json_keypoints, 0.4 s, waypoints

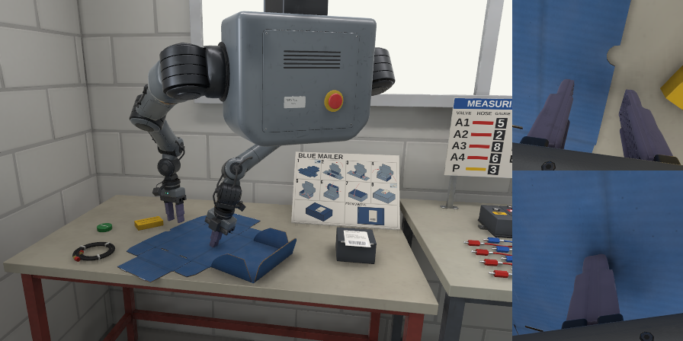R 365 116 16, 28 20 -94, -72 -61 -34, 0. L 570 217 43, -7 -6 -100, 82 57 -9, 45. Base. Camera -825 394 599, 91 -33 -26, -34 -94 0
{"right": {"points": [331.4, 91.9, 128.2, 372.3, 121.7, 18.9, 357.9, 109.6, 12.1]}, "left": {"points": [578.5, 224.1, 162.9, 596.8, 235.9, 40.5, 543.3, 198.9, 46.3]}, "base": [0.0, 0.0, 0.000]}

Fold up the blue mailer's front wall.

{"right": {"points": [333.8, 88.0, 118.7, 374.7, 117.7, 9.3, 360.3, 105.6, 2.5]}, "left": {"points": [572.2, 223.8, 136.0, 590.4, 235.7, 13.5, 536.9, 198.7, 19.4]}}
